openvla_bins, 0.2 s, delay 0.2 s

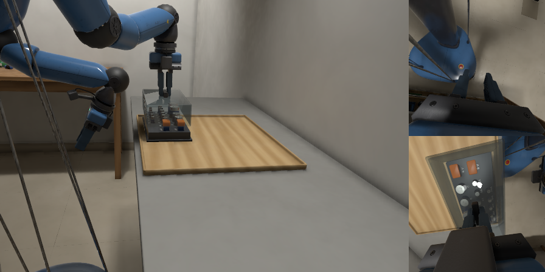R -126 -140 1045, -5 95 32, -97 3 -22, 13. L -374 19 1002, -53 81 24, -24 -41 88, 35. Base. Camera 1121, 7 -94 -32

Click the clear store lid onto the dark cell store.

131 130 128 128 127 132 1 128 128 128 128 128 128 95 128 128 128
